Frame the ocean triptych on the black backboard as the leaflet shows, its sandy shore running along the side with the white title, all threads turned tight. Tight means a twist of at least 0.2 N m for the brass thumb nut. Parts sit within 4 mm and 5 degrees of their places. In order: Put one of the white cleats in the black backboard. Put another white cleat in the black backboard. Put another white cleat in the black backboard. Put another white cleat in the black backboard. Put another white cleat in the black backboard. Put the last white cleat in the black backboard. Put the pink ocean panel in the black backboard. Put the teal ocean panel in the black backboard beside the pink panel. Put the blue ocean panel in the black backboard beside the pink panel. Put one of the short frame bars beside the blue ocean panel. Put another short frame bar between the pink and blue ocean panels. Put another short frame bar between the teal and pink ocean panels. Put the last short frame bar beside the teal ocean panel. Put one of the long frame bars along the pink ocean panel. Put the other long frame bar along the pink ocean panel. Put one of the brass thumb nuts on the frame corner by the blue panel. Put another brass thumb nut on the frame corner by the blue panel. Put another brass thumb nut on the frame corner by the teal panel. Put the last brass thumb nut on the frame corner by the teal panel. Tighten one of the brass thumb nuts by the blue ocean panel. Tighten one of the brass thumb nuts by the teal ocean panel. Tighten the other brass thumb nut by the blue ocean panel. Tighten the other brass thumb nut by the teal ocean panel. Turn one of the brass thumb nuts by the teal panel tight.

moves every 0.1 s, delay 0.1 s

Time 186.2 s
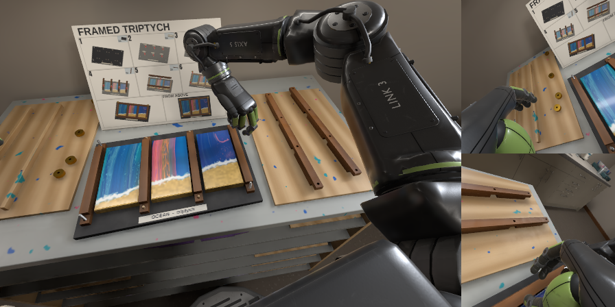C550 R509603363500600500580500440030t515525625i524569625m506569625r490540566l478539560e544537336 L397574304500600501538501407096t515515622i521392623m504391624r488390620l472393600e368555222 E477550

R552499515499467499500
R552499516500467500500
R550499515500467500500
R547499514500469499500
R538502511500475500500
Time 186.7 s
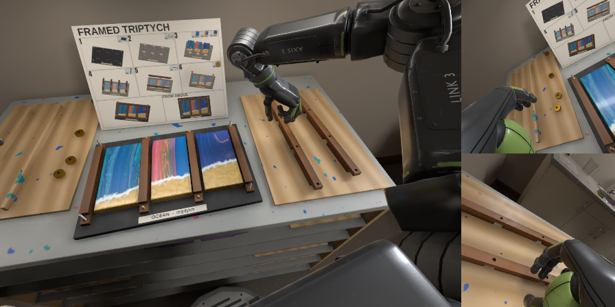C550 R536603372500600499600500499030t515525625i524569625m506569625r490540566l478539560e567531332 L397574304500600501538501407096t515515622i521392623m504391624r488390620l472393600e367555222 E477550

R525509507500483500500
R513511504501491500500
R505507501
hold
hold
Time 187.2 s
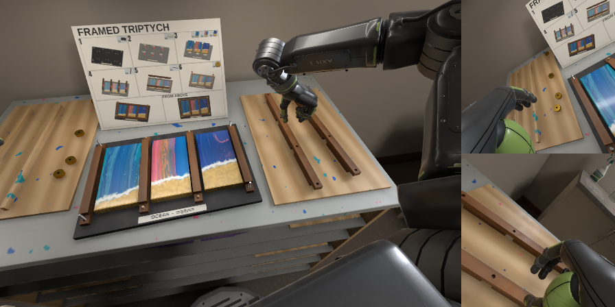C550 R546607375500600500598500521030t515525625i524569625m506569625r490540566l478539560e579533328 L397574305500600501538500407096t515515622i521392623m504391624r488390620l472393600e367555222 E477550

hold
hold
L501499499
R501499500
hold
R501499499
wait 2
R498509496
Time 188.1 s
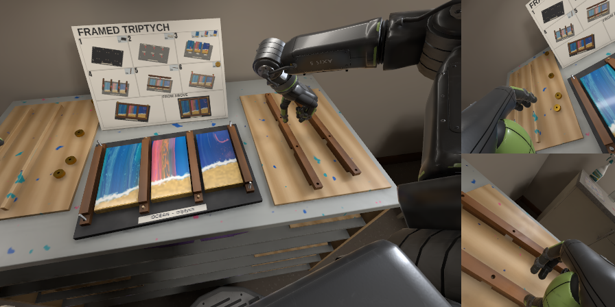C550 R546607375500600500598500521030t515525625i524569625m506569625r490540566l478539560e579533328 L397574305500600501538501407096t515515622i521392623m504391624r488390620l472393600e367555223 E477550

R495519492
R495520493500499500500
R497517496
R499513498
R500509499
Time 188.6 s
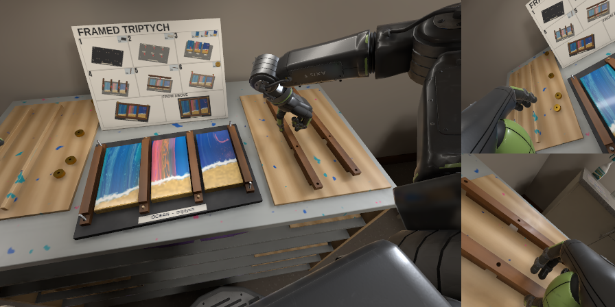C550 R544615373500600500598500522030t515525625i524569625m506569625r490540566l478539560e577536330 L397574305500600501538501407096t515515622i521392623m504391624r488390620l472393600e367555223 E477550

R501504499
R501501499
hold
Rt500506500i500494500m500495500
Ri500490500
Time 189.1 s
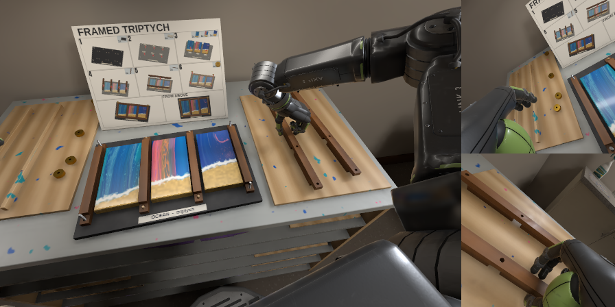C550 R544618372500600500598500522030t515525625i524569625m506569625r490540566l478539560e577537331 L397574305500600501538501407096t515515622i521392623m504391624r488390620l472393600e367555223 E477550

Rt500506500i500495500m500495500
Rt500505500i499500500m500495500
Rt500500499m500495500
Rt501509497i499494498m500497498r500500499l501500499
Rt501517494i499489497m500493496r500500497l501500497
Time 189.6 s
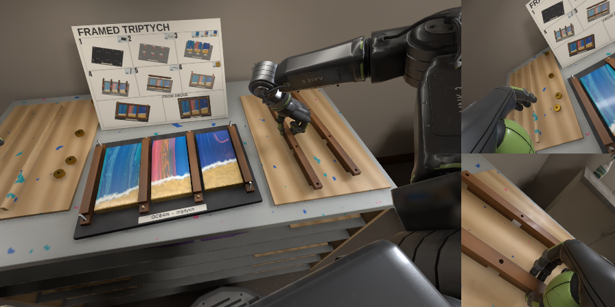C550 R544618373500600500598500522019t515530625i523564625m506563626r490540566l478539560e577537331 L397574305500600501538501407096t515515622i521392623m504391624r488390620l472393600e367555223 E477550

Rt502524491i499487496m500491495
Rr500500497l501500497
Rm499490496r500500497l501501497
Ri498488496
Rt503522492r500500497l500500498
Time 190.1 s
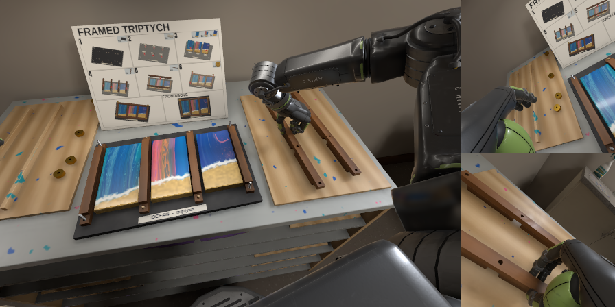C550 R544618372500600500598500522015t515532624i524562625m507562625r490540561l479539555e577537331 L397574305500600501538501407096t515515622i521392623m504391624r488390620l472393600e367555223 E477550

Rr500501497l500500498
hold
Rt503521493r500501498l500501498
R500496499
R499482497500499500500
R495468493500497500500t503520493i498489497m500491496r499501499l500501499
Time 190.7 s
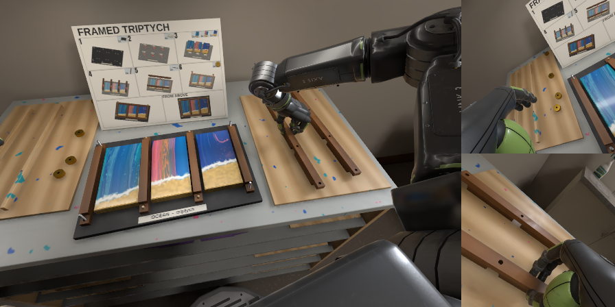C550 R544617372500600500598500522015t515532624i524562625m506562625r490541558l479540552e577537330 L397574305500600501538501407096t515515622i521392623m504391624r488390620l472393600e367555222 E477550

R483465480500490500500
R471471468500482499500t503519493m500492496l500501499
R462483462500477499500t502518494r500501499
R456493464499474500500i498490497m499493497
R450499479499473500500t502517494r500502499
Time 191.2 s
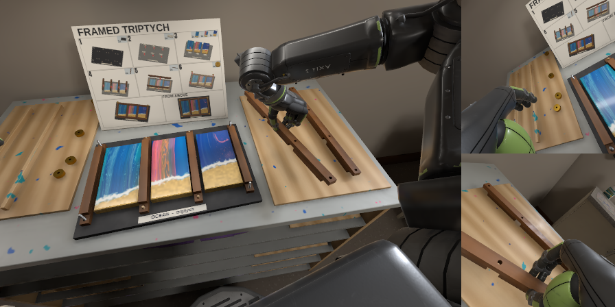C550 R532603361501600501589499545015t516532624i524562625m507562625r490542557l478541551e577529329 L397574305500600501538501407096t515515622i521392623m504391624r488390620l472393600e367555223 E477550

R444500495499472500500e463493509
R442500506499472500500e461494508
R442499511500472501500e464498506
R443499513500473501500e466501505
R442498514500473501500e467503504
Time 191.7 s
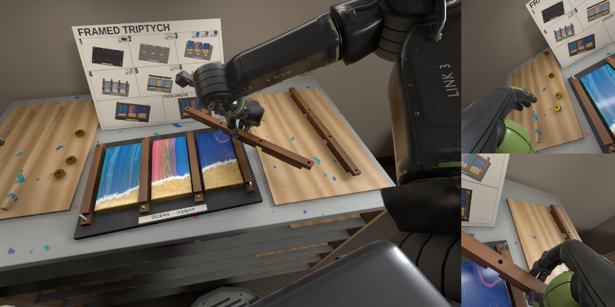C550 R502603358501600500555500584015t515532624i523562626m506562625r490543556l478542551e559527333 L397574305500600501538500407096t515515622i521392623m504391624r488390620l472393600e368555223 E477550

R442498515500473501500e468505503
R442499514500472501500e469508502
R443499514500472501500e470509501
R444499514501473501500e471510500
R452502513501477501500e474513500
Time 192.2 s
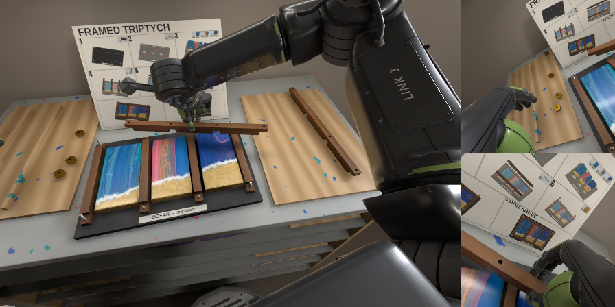C550 R470603366501600499506501600015t515532624i523562626m506562625r490543556l478542551e541530334 L398574304500600501538500407096t515515622i521392623m504391624r488390620l472393600e368555222 E477550

R462506510500482502500e478514500
R478511506500489502500
R491514504501495501500
R499510502501498501500
hold
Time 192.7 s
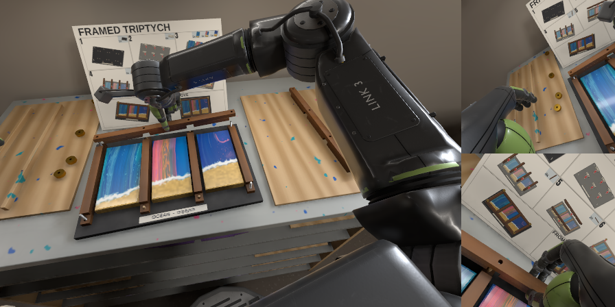C550 R453608370501600500478500598015t515532624i523562626m506562625r490543556l478542551e531536334 L398574304500600501538501407096t515515622i521392623m504391624r488390620l472393600e368555223 E477550

R502499500
hold
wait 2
R502499500i499489496
hold
R502498500
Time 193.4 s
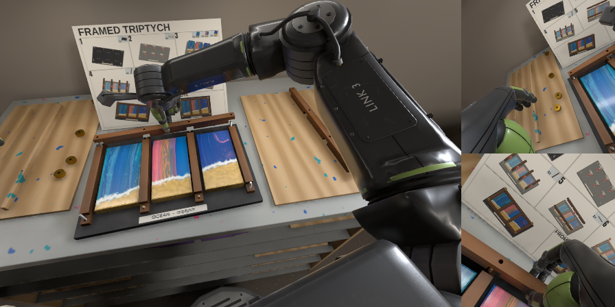C550 R453610371500600500477500597015t515532624i523562626m506562625r490543556l478542551e531537334 L398574304500600501538501407096t515515622i521392623m504391624r488390620l472393600e368555223 E477550

hold
hold
hold
R501499498500501501500
R500499496501503502500
R499500496501504502500
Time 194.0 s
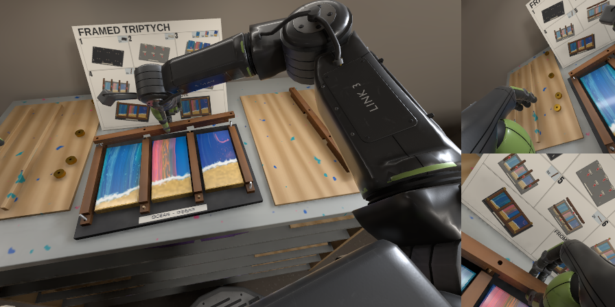C550 R453609371500600500478500598015t515532624i524561625m506562625r490543556l478542551e531537334 L398574304500600501538501407096t515515622i521392623m504391624r488390620l472393600e368555222 E477550

R500501498
R501503499
R502503500
R502504499
R501504499
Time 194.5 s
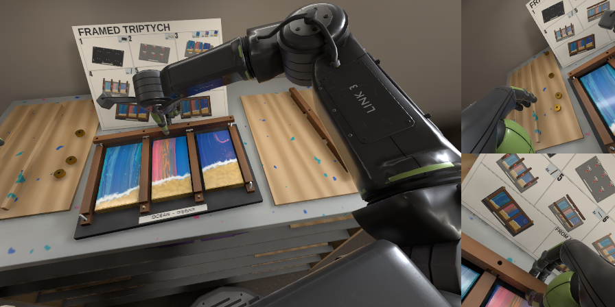C550 R452611370498600501481499598015t515532624i524561625m506562625r490543556l478542551e530537334 L398574304500600501538501407096t515515622i521392623m504391624r488390620l472393600e368555223 E477550

R501504499
R501503500t503518494i498489495
hold
hold
Rt503519494i498488496
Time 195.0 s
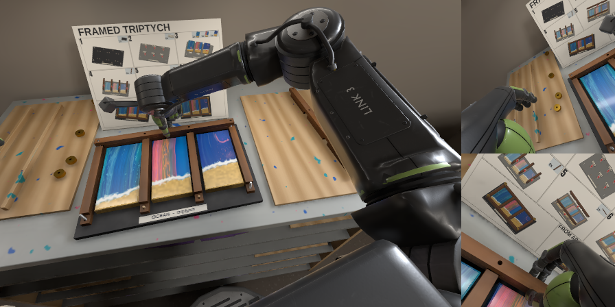C550 R452614370498600501482499598015t515532624i524561625m506562625r490543556l478542551e530539334 L398574304500600501538501407096t515515622i521392623m504391624r488390620l472393600e368555223 E477550

Rt503521493i498487496m499492497
R502499500
R504500501
R503500501m500492497
R499500500t503520493m500493497
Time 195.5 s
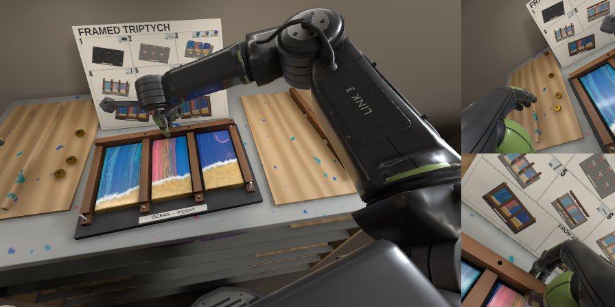C550 R453614370498600501481499598015t515532624i524561625m506562625r490543556l478542551e530539334 L398574304500600501538501407096t515515622i521392623m504391624r488390620l472393600e368555223 E477550

hold
R503501500t503519494i497489496m500494498
Rt503518494
R499500500
R498500499
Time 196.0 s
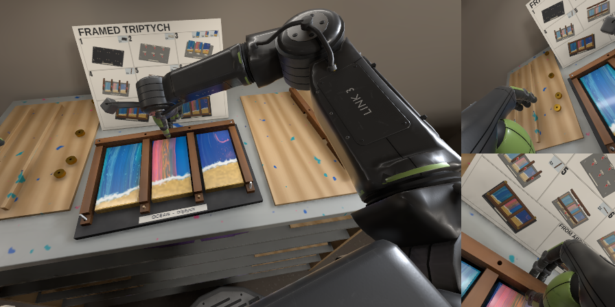C550 R453614370498600501481499598015t515531624i523561625m506562625r490543556l478542551e530539334 L398574305500600501538501407096t515515622i521392623m504391624r488390620l472393600e368555223 E477550

R500500500
R502500500
hold
R502499500
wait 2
Rt502509498i500495499m500497499
Rt499500500i500499500m500499500
Rt500498500i500502500m500502500
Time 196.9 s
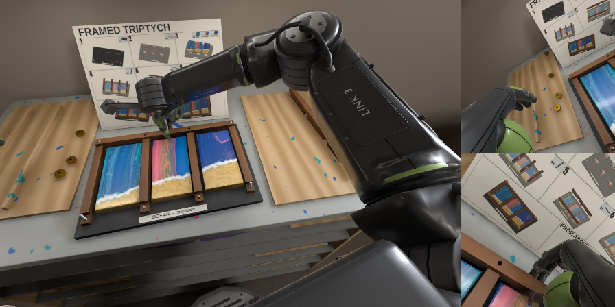C550 R452615370498600501481499598016t515531624i523561625m506562625r490543556l478542551e529540335 L398574305500600501538501407096t515515622i521392623m504391624r488390620l472393600e368555223 E477550

Rt500496500i499504500m500504500
Rt500496500i500506500m500506500r500499502l500499501
Rt500496500r500500504l501497503
Rt500496500i501503500r500499504l501498505
Rr500497504
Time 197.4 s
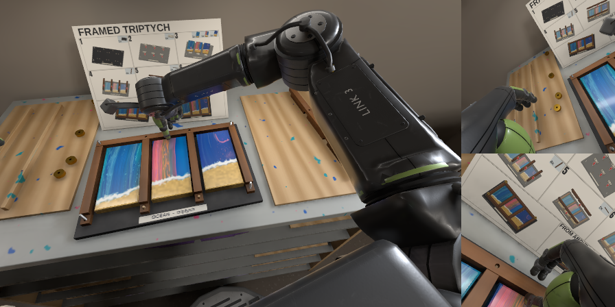C550 R452615370498600501482499598027t515526624i523567625m507568625r490543559l478539553e529540334 L398574305500600501538501407096t515515622i521392623m504391624r488390620l472393600e368555223 E477550

R501496499r500497504l500500502
R501491499i500501500r500500503l500501503
R505481500500501500500t500501500r500501503
R511471501500503500500r500500502l500500503
R524471502500508500500r500500502
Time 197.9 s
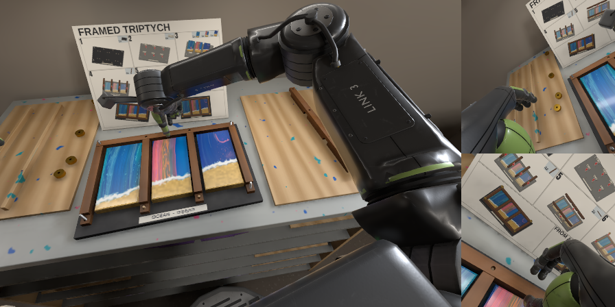C550 R453609370498600501483499598030t515524624i524568625m507568625r490541564l478540558e530538334 L398574304500600501538500407096t515515622i521392623m504391624r488390620l472393600e368555222 E477550

R543481504499515500500t500501500
R557491506499520500500r500500501l501500501
R562497507500522500500
R562499506500522499500
R562499506499522499500e533494497
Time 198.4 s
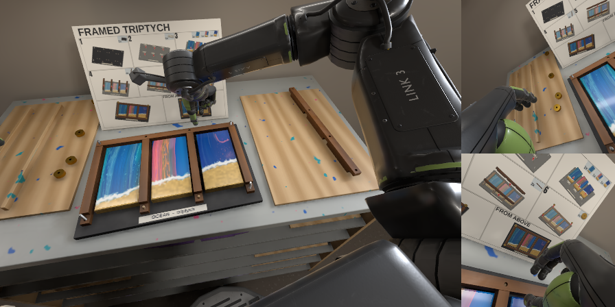C550 R479603373498600501514499599028t515525624i524568625m507568625r490541566l479539560e546531335 L398574305500600501538501407096t515515622i521392623m504391624r488390620l472393600e368555223 E477550

R561499506499523499500
R561499507500523499500
R561500507500522499500m500501500
R562500506499522500500
R562500506499522500500
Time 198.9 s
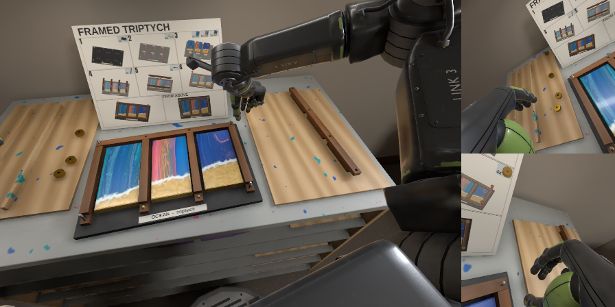C550 R512602377499600501554499584029t515525624i524568625m507569625r490541566l479539560e565529332 L397574305500600501538501407096t515515622i521392623m504391624r488390620l472393600e368555223 E477550

R560499506500521499500
R560498506500522499500
R560499506500522499500
R559499506500522500500t500499500i500501500e528513489
R560499506500522500500
